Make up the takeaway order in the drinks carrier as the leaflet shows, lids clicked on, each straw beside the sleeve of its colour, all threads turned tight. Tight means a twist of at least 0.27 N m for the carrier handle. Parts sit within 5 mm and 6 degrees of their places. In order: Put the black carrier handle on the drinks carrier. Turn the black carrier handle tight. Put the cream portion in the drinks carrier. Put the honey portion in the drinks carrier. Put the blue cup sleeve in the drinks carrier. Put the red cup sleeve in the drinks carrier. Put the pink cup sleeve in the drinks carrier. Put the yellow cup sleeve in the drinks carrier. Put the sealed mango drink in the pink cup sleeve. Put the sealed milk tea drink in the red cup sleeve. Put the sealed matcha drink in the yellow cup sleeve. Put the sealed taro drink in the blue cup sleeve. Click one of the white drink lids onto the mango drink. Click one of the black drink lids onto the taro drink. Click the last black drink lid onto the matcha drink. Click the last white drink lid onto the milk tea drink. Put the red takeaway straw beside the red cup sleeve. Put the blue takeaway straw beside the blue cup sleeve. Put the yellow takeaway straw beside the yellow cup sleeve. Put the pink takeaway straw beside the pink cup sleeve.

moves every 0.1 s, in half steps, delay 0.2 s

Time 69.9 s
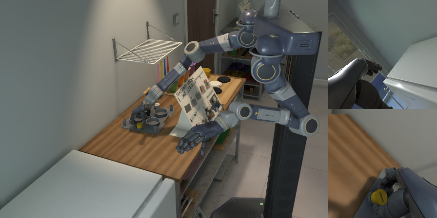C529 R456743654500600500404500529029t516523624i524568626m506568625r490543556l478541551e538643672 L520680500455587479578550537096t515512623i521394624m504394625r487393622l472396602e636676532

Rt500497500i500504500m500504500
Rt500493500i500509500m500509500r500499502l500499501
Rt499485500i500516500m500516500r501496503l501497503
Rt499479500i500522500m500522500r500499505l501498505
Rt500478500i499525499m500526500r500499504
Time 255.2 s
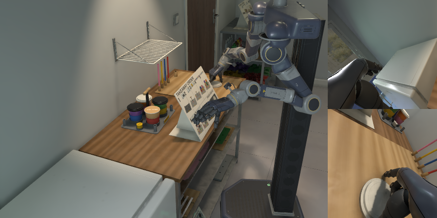C529 R584747792494600506412498452083t511481620i522613621m506545563r490543556l478542551e627673735 L539679547454587480580550534096t515512623i521394624m504394625r487393622l472396602e656676575

hold
hold
hold
R500496497
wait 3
Rt504511504i493488504m500498512r500497510l501498509
hold
hold
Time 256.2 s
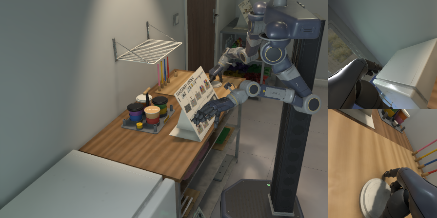C529 R584746791495600507412499452083t511481620i522613621m506545563r490543556l478542551e627673735 L539679547454587480580550534096t515512623i521394624m504394625r487393622l472396602e656676575

Rt502507502i499492501
Rt501504501i500496501
Rt501508503i500492502m500500498r500500498l500500498
Rm500500497r500500497
Rt500509503i500492502m500500497l501500497
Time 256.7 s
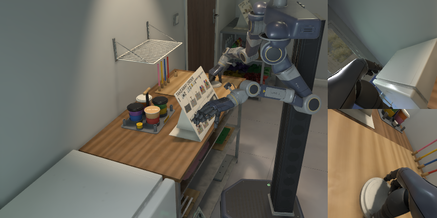C529 R584746791495600507412499452068t514489623i515601625m506543574r490540566l479539560e627673735 L539679547454587480580550534096t515512623i521394624m504394625r487393622l472396602e656676575

Rm500500497r500500497
Rm500500497r500500497l501500498
hold
Rm500500497r500501498l500500498
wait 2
R501478496m500501499r500501499l500501499
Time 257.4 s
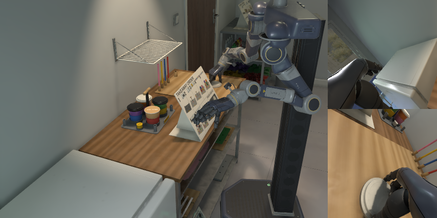C529 R584746791495600507412499452067t514490624i515601625m506543568r490540560l479540555e627673735 L539679547454587480580550534096t515512623i521394624m504394625r487393622l472396602e656676575

R496454489
R481436472e516520472
R468430453499498502500
R456436436
R447448428
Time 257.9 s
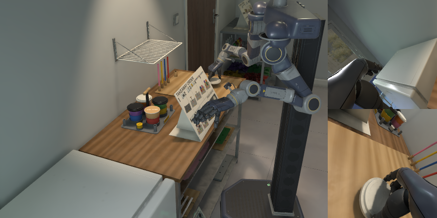C529 R581736787495600507412499452067t514491624i515601625m506544566r490541559l478541554e630676730 L539679548454587480580550534096t515512623i521394624m504394625r487393622l472396602e656676575

R440454428
R438454429
R436452432
R436452435
R438456434
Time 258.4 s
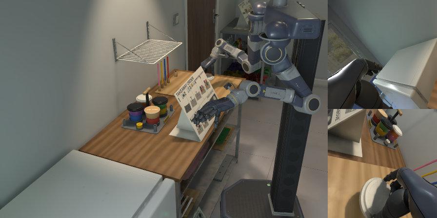C529 R565721768494600507413498452067t514491624i515601625m506544566r490541559l478541554e628683718 L539680547454587480580550534096t515512623i521394624m504394625r487393622l472396602e656676575

R437460431
R438466427t499507502
R438472424500498500500
R440478421e488502496
R443484417499498502500
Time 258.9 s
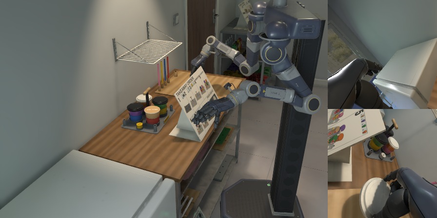C529 R547710749495600507413498451067t513491624i515601625m506544566r490541559l478541554e624685714 L539680547454587480580550534096t515512623i521394624m504394625r487393622l472396602e656676575

R444488416499498502500
R444490416
R444492416500498500500
R444494416502496501500
R444498416500496503500
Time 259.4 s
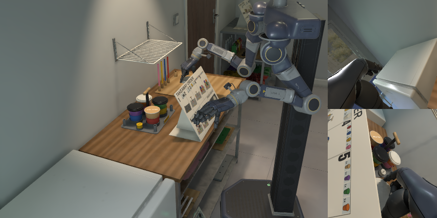C529 R530707726495600506413499450067t513491624i515601625m506544566r490541559l478541554e619685712 L539680547454587480580550534096t515512623i521394624m504394625r487393622l472396602e656676575

R445500414
R444500416499498502500
R441502416499496502500
R440502418e447480512
R439504419502496501500
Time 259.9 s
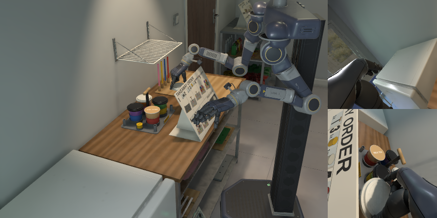C529 R514707702495600506415499447067t513491624i515601625m506544566r490541559l478541554e610684713 L539680547454587480580550534096t515512623i521394624m504394625r487393622l472396602e656676575

R438506424502494501500
R435508424499496502500
R431510429499496502500
R429514432499494502500
R425520437499494502500
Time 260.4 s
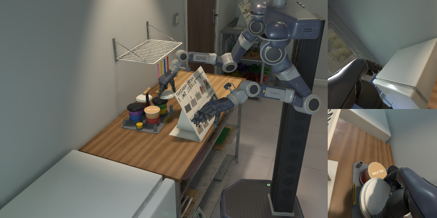C529 R495709680495600506417499444067t513491624i515601625m506544566r490541559l478541554e593677714 L539680547454587480580550534096t515512623i521394624m504394625r487393622l472396602e656676575

R426526445500494503500
R441536462500494503500
R460542477499494502500
R482526491
hold
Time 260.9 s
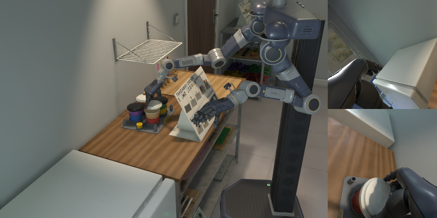C529 R476717664495600506421499439067t513491624i515601625m506544566r490541559l478541554e573666704 L539680547454587480580550534096t515512623i521394624m504394625r487393622l472396602e656676575

R502500504
hold
hold
hold
hold
R503498502
